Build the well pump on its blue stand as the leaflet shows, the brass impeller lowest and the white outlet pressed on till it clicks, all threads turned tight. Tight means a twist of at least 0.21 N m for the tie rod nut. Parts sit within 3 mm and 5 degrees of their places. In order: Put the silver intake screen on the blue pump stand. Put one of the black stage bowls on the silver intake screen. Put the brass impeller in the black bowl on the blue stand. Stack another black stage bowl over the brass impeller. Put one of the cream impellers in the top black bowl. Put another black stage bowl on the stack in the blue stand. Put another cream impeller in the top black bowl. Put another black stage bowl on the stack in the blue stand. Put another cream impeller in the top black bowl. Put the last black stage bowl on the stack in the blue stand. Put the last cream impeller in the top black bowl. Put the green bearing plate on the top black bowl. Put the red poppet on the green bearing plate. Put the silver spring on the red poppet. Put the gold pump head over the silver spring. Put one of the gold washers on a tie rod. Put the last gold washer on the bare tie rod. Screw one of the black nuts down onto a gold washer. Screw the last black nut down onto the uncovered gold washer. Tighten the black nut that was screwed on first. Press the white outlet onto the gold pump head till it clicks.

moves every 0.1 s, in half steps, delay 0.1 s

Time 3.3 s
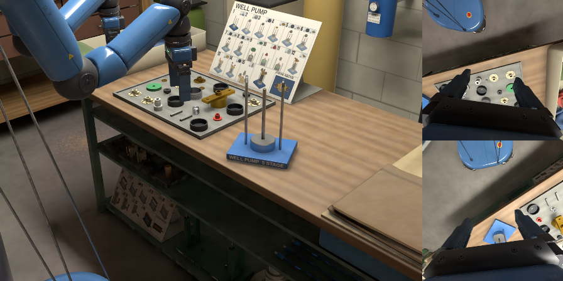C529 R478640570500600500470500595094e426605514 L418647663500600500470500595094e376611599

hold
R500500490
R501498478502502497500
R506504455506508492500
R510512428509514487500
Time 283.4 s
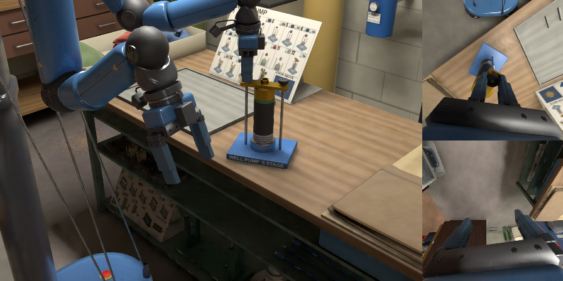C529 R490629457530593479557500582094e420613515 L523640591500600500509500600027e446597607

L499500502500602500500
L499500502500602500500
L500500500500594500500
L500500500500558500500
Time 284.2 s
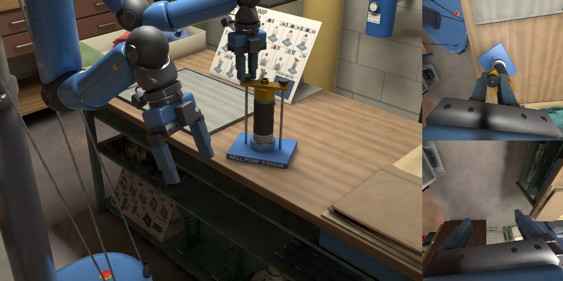C529 R490628457530593479557500582094e420613515 L523640592500600500590500544025e446597608

L500500500500532500500
L499500497500524500500
L499500497500510500510
hold
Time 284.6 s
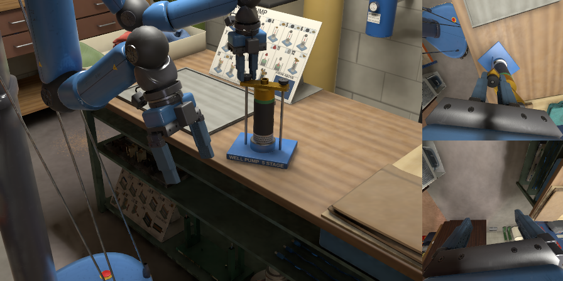C529 R490628457530593479557500582094e420613515 L523640592500600500595500531025e446597608

hold
hold
L500500500
hold
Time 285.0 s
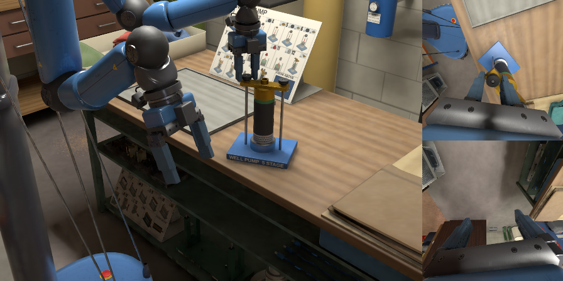C529 R490629457530593479557500582094e420613514 L523640591500600500596500530035e446597607

hold
hold
hold
hold
L499498502
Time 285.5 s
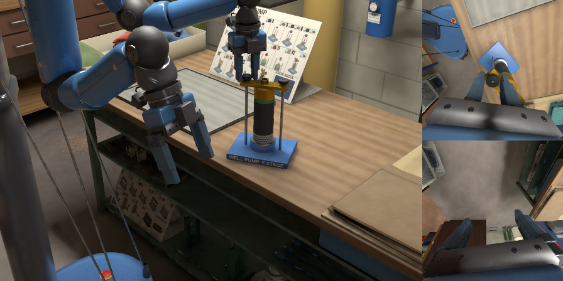C529 R490628457530593479557500582094e420613514 L523640592500600500596500530035e446597608

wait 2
L500500500
hold
L500494500500498500504
L501482498
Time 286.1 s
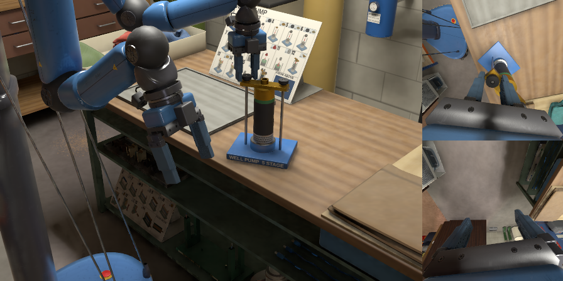C529 R490628457530593479557500582094e420613514 L523640592500600500595500530035e446597608

L509476496500496500500
L519482493500490500500
L531490489500484500500
L544494483500478500500
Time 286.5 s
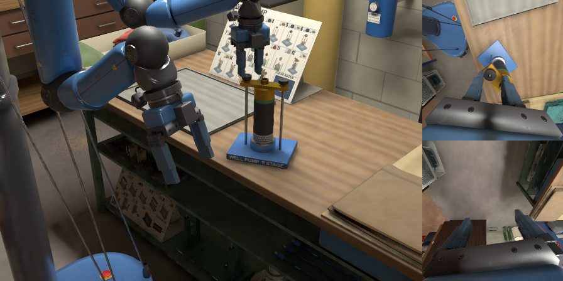C529 R490628457530593479557500582094e420613515 L527636590500600500593500537039e451594606

L552498481500474500500
L555498480500472500500
L555498480500472500500
L553498479501472498500
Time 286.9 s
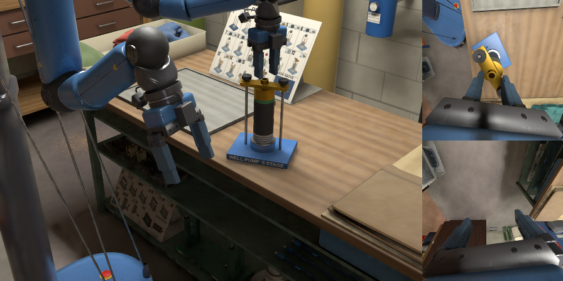C529 R490629457530593479557500582094e420613515 L537635586500600500585500553039e459587604

L547500482501476498500
L536504485498482499500
L522512491498488499500
L512520496
